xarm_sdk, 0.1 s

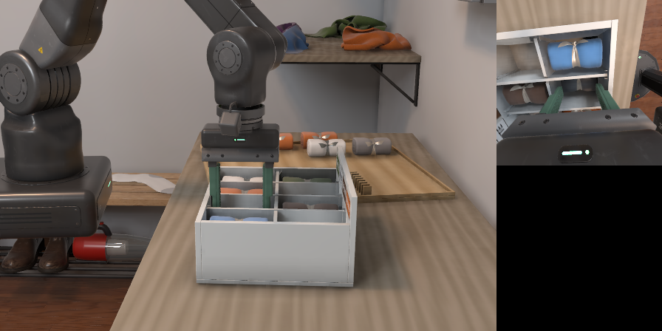R 421 -321 82, 1 0 -100, -99 13 -1, 64. Base. Camera 363 -1267 419, 7 96 -28, 100 -7 0
arm.set_servo_cartesian([420.9, -320.6, 82.3, -179.7, 0.1, -97.6])
arm.set_gripper_position(492)
base.move(0.0, 0.0, 0.0)

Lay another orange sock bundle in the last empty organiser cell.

arm.set_servo_cartesian([424.6, -311.0, 127.5, -179.7, 0.2, -97.1])
arm.set_gripper_position(739)
